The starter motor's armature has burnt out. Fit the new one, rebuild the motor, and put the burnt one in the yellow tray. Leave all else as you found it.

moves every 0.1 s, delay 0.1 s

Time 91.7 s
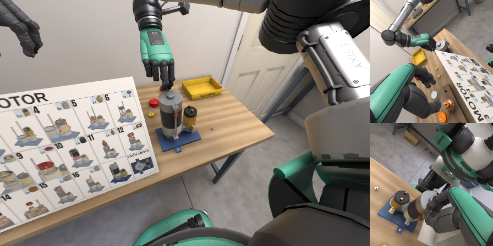C548 R493550333499600500551501414000t515539624i525554625m506553625r490543556l478542551e545496309 L425523312500600500408500461036t515479624i524427625m506428625r490460566l478461559e391522239

hold
hold
Rt499508497i498494498m500498499
R500499499500500500500
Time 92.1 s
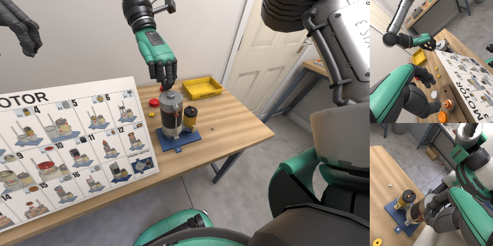C548 R493550333500600500564500423000t515539624i525554625m506553625r490543556l478542551e543494307 L425523312500600500408500461036t515479624i524427625m506428625r490460566l478461559e391522239

hold
Rt499505499i499497499m500499500
R500499500500501500500t500501500i500499500m500499500
R500499500500505500500t500499500i500501500m500501500
R500499500500513500500t500499500i500501500m500502500e507506505
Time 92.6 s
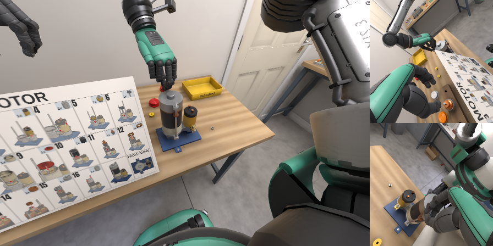C548 R493549333500600500562500422001t515538624i525555626m506553625r490543556l478542551e543494308 L425523312500600500408500461036t515479624i524427625m506428625r490460566l478461559e391522239

R501498500500525500500t500498500i500502500m500502500e516514512
R501497500500540500500t500497500i500502500m500503500e529518514
R501498501500552500500t500495500i500506499m500507500r500498502l500499502e540519513
R501499500500558500500i499506499m500507500r500499504l500499503e551519509
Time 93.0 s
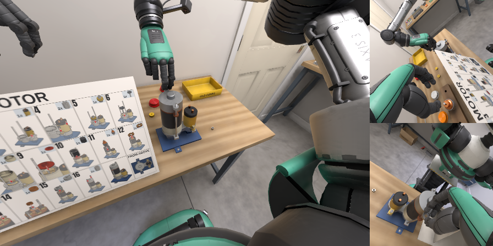C548 R493549333500600500514500401009t514534624i525559626m506558625r490543556l478542551e554500313 L425523312500600500408500461036t515479624i524427625m506428625r490460566l478461559e391522239

R502499500500559500500i499504500r500497504l501498506e556519505
R502499500500558500500i499501500m500501500r500499506l501499504e558522500
R501498500500558501500t501499500r500500504
R501499500500558501500r500500504l500500502
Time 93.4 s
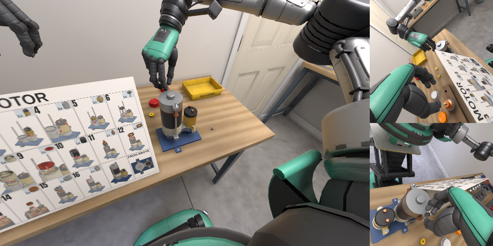C548 R493549333501600500434501424015t515532624i524562625m506562625r490541563l478540556e577508313 L425523312500600500408500461036t515479624i524427625m506428625r490460566l478461559e391522239

R501498499500558501500e549494477
R501499498500558501500r500500502l500500502
R500499498501557501500e531485475
R500499498501553501500r500500501
